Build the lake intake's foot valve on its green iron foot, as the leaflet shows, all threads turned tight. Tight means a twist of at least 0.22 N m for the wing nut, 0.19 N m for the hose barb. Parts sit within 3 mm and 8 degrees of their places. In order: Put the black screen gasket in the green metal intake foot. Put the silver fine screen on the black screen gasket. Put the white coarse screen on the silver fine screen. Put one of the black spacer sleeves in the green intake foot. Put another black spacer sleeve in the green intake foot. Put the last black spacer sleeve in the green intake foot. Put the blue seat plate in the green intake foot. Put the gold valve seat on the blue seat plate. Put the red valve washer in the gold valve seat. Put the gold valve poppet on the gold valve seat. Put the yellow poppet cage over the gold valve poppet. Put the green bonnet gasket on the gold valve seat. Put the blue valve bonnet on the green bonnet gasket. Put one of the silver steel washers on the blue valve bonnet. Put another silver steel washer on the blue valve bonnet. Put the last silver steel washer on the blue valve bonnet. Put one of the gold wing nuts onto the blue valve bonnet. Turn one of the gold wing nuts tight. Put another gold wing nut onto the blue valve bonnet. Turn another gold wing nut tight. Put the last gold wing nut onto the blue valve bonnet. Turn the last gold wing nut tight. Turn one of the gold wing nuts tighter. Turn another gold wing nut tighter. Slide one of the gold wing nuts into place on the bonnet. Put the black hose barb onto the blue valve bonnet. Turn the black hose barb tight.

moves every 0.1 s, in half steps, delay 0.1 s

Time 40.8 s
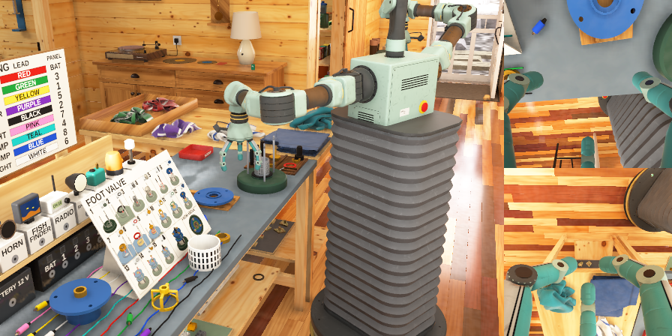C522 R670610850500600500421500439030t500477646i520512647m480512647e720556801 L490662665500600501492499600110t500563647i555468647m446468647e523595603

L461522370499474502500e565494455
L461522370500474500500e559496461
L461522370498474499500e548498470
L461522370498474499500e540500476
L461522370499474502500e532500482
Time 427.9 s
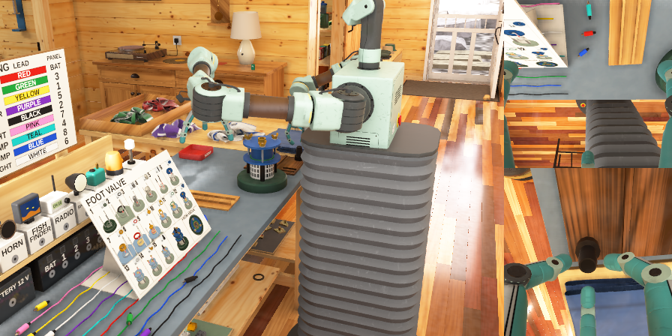C522 R554684797500600500447500585042t500471647i525514647m475515647e619598787 L464631659500600500488500599142t500588644i576456643m424456643e475587591

R501510496
R503522497
R503532497
R501534498
R501528496
R501520498
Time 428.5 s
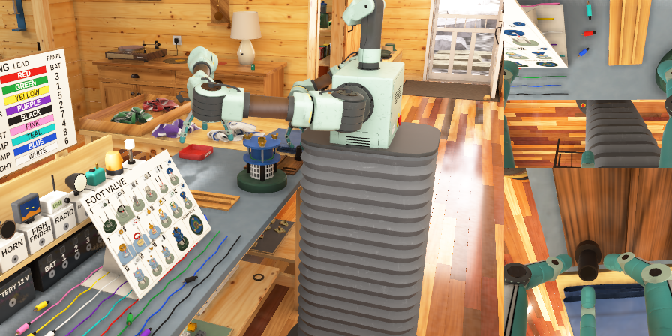C522 R554689796500600500447500585042t500471647i525514647m475515647e617599787 L464631659500600500488500599142t500588644i576456643m424456643e475587591

hold
hold
hold
hold
Rt500508500i492496500m507496500
Rt500512500i489494500m510494500
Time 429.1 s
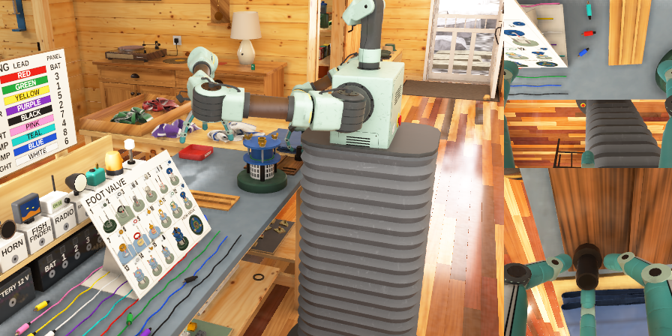C522 R554692797500600500447500585040t500472647i524514647m476514647e616600787 L464631659500600500488500599142t500588644i576456643m424456643e475587591

Rt500512500i489494500m510494500
Rt500503499i495497498m504498498
Rt500509496i488493494m512493494
Rt500515492i481489488m520489488
Rt500519491i477487486m523487486
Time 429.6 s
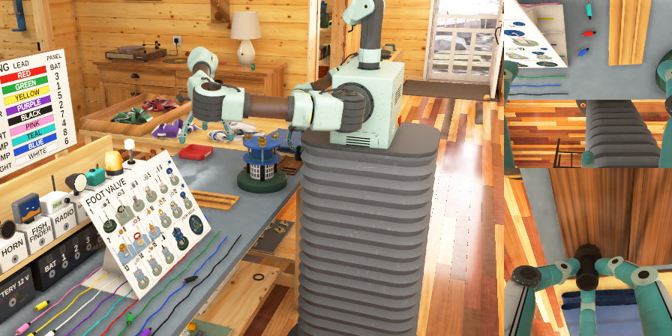C522 R554692797500600500447500585020t500482646i515508646m484509646e616600787 L464631659500600500488500599142t500588644i576456643m424456643e475587591

Rt500513494i484492491m516490491
Rm515490492
hold
Rt500512494
hold
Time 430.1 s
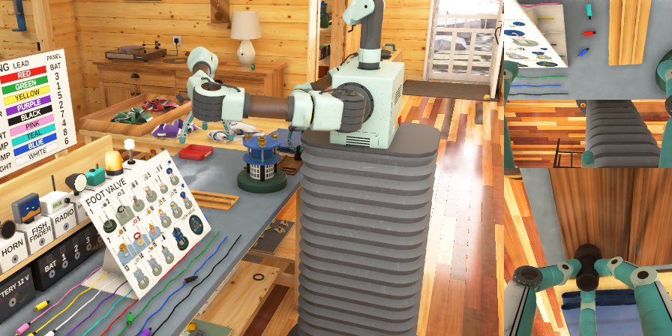C522 R554692797500600500447500585019t500483646i514508646m484509646e616600787 L464631659500600500488500599142t500588644i576456643m424456643e475587591

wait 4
R501492496
R501482496
R498466491500496500500
R492446483500494500500
R480428469500488500500
R467412449500480500500
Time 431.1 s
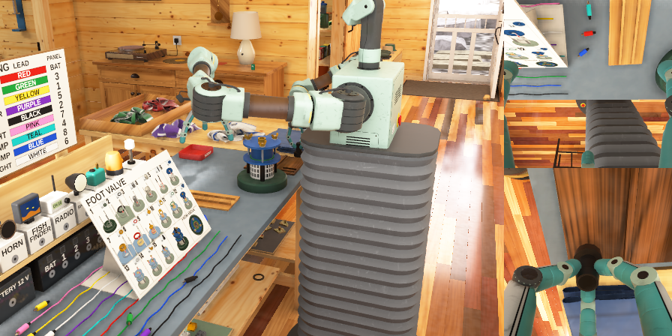C522 R553685794500600500445500583019t500483646i514508646m484509646e617598787 L464631659500600500488500599142t500588644i576456643m424456643e475587591

R456406431500472500500
R448406420500466500500
R444410415500464500500t500513494i484491491m517489490e443464502
R443414410500464500500t500512494i485492492m516490491e431460501
R441416408500464500500e428454498
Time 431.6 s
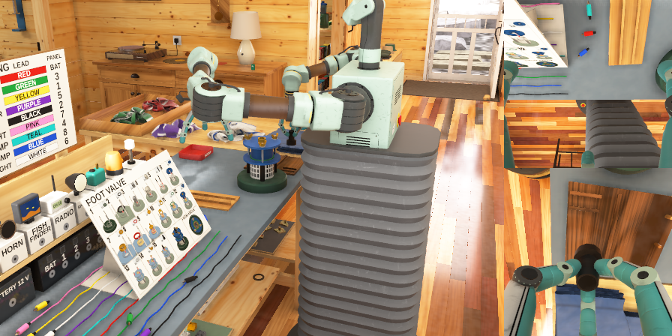C522 R543668780500600500429500570019t500483646i514508646m484509646e613593787 L464631659500600500488500599142t500588644i576456643m424456643e475587591

R441418408500462500500e421452493
R441418410500462500500e415454490
R440416407500462500500
R440416407500462500500
R440418407500462500500
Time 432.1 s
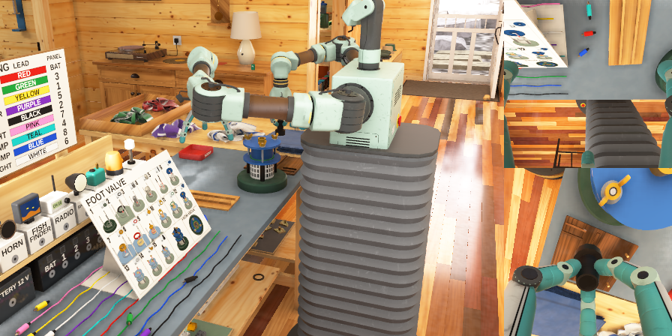C522 R530651761500600500412500548019t500483646i514508646m484509646e597583786 L464631659500600500488500599142t500588644i576456643m424456643e475587591

R440422407500462500500
R436428404500462500500
R440450405500462500500
R444480413500464500500
R458512431498472499500
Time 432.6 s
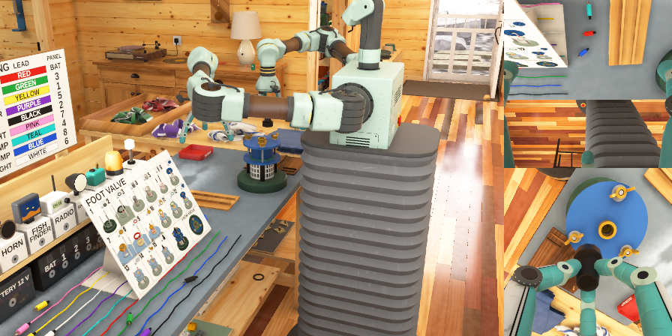C522 R516637742500600501402500521019t500483646i514508646m484509646e578572780 L464631659500600500488500599142t500588644i576456643m424456643e475587591

R473536457498482499500
R488542478
R496534491
R501520496m515489491
hold
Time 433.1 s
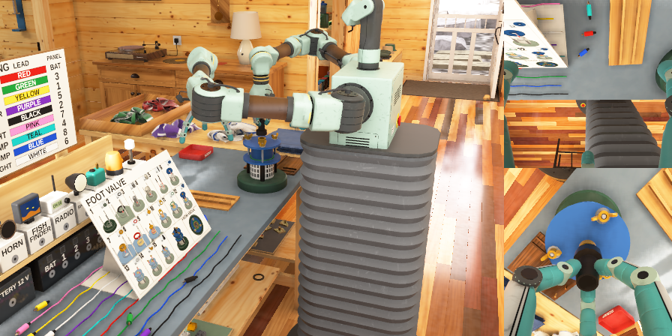C522 R511644734500600500401500511019t500483646i514508646m484509646e568574776 L464631659500600500488500599142t500588644i576456643m424456643e475587591

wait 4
R502498499
R504498499
hold
hold
hold
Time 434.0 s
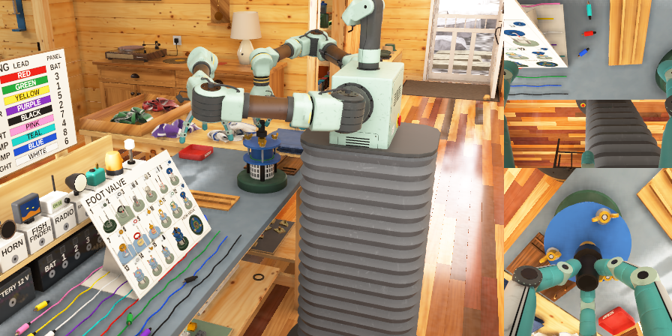C522 R512644735500600500401500511019t500483646i514508646m484509646e568575776 L464631659500600500488500599142t500588644i576456643m424456643e475587591

hold
R502502499
R503504497
R503508497
R503508497
R502510499
R502510499
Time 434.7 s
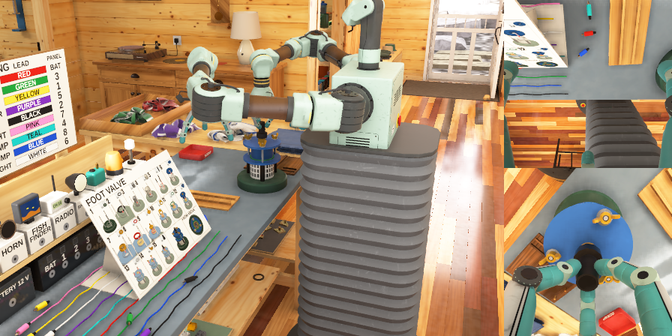C522 R512646734500600500401500511019t500483646i514508646m484509646e567576776 L464631659500600500488500599142t500588644i576456643m424456643e475587591

R501510498
R501508498
hold
hold
R502498499
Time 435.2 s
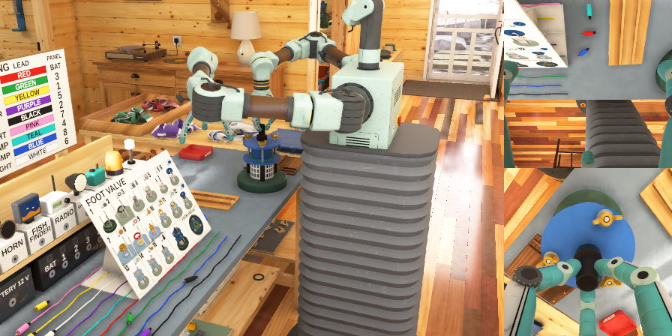C522 R512648734500600500401500511019t500482646i515508646m484509646e567578776 L464631659500600500488500599142t500588644i576456643m424456643e475587591

Ri486492492
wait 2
R502498499500522500500t499514493i484491491m517488490
R502498501502550501500
R502498501502588501500
R502498499500616500500
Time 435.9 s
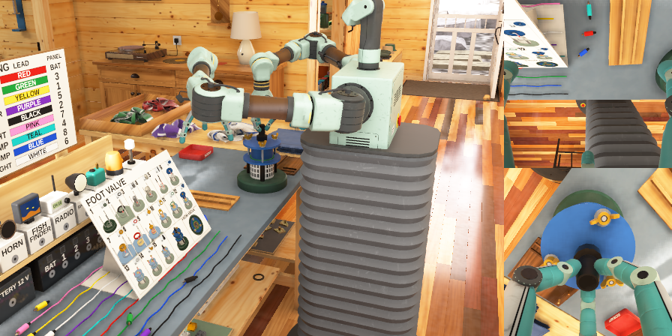C522 R512649734500600500402500522019t500483646i515508646m484509646e567578776 L464631659500600500488500599142t500588644i576456643m424456643e475587591

R502498499499636502500t499516492i481491489m519486488
R502498499499644502500t499514493i483492491m516488490
R502498499500646500500
R502498499500646500500
R502498499500646500500m516487490
